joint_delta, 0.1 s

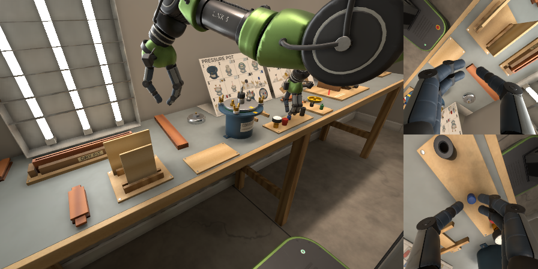R joints 4 -7 83 -18 -43 -149, 444 -266 51, -6 3 -100, -90 42 7, 25, tips 0 -22 146, 12 21 147, -12 20 146. L joints 11 -6 114 -20 -73 -149, 463 333 243, 0 0 -100, 75 67 0, 19, tips 0 18 145, 12 -18 147, -12 -17 147. Torso joints 835. Base. Camera -44 535 428, 73 -46 -50, -55 -83 -4

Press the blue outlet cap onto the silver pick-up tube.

R499513448485537520501t500500500i500499499m500501500 L500500500500500500499t500500500i500500500m500500500 B500500500
